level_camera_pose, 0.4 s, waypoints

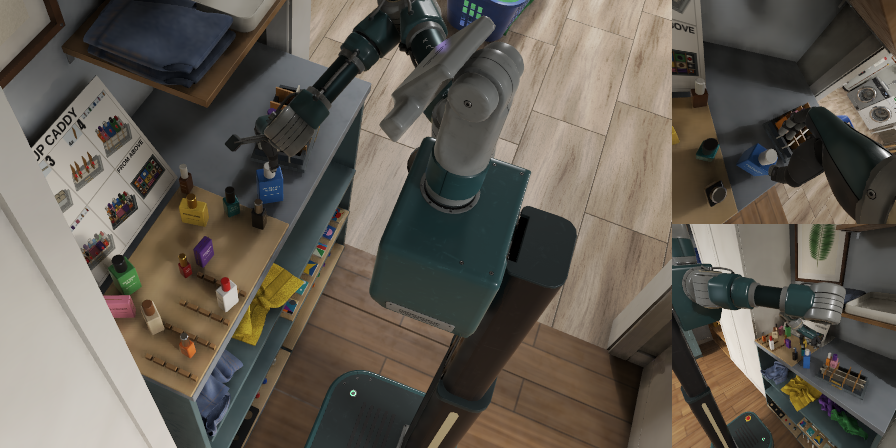R -70 1177 923, -1 100 0, -29 -1 96, 50, tips 14 14 124, 24 79 125, 6 80 125, -10 40 66, -21 39 59. Base. Camera 1321, 5 84 54, 100 -6 0
R482794481499600500471499596050t500500500i500500500m500500500r500500500l500500500 B500500500

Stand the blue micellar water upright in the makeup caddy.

R483810479500600500476500597051
